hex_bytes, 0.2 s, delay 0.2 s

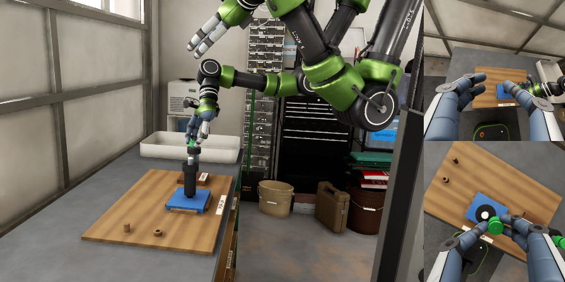R -50 277 1041, -32 95 -4, -41 -10 90, 17, tips 0 -17 145, 12 17 146, -12 17 146. L -29 -18 783, -66 68 32, 26 -19 95, 28, tips 0 23 145, 12 -22 146, -12 -22 147. Base. Camera 1295, 1 25 97, 100 -3 0

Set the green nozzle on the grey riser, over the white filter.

7F47E980A7FF8057EBFB5800800800800800800800800800800800800800800800C61800800800800800800800800800800800800
